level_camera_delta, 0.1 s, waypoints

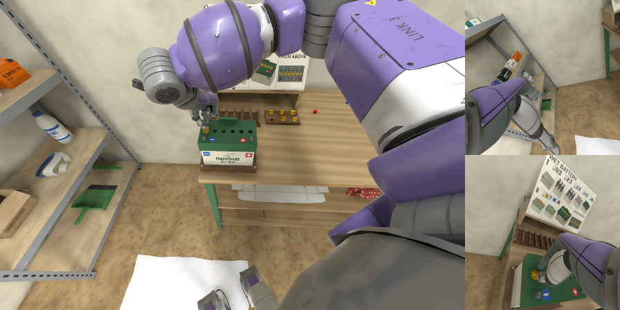R -86 339 375, 0 100 0, 47 0 88, 0, tips 11 35 124, 17 56 126, 6 45 62, -10 43 56. L -481 276 -13, 0 100 0, 46 0 -89, 96, tips 15 12 123, 21 -106 124, 4 -106 125, -13 -107 122. Base. Head -27 53. Camera 1371, 0 80 60, 100 0 0

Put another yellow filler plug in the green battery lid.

R543479527500500500507t503495500i499507499m500499507r500497509 L500500500500500500500 B500500500 E504496
